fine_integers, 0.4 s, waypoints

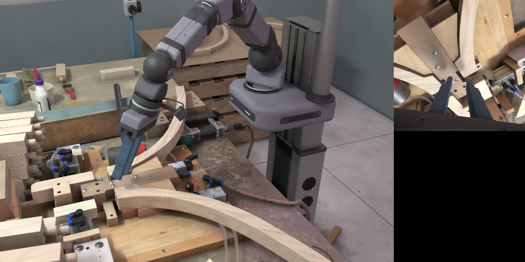R 594 270 948, 39 -1 -92, 57 79 24, 32. Camera 728 1140 1530, -31 -82 -48, -93 36 0
59385,26984,94768,9029,26037,1731,3209

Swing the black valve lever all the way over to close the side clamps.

54644,24852,94688,15427,24195,2299,3208
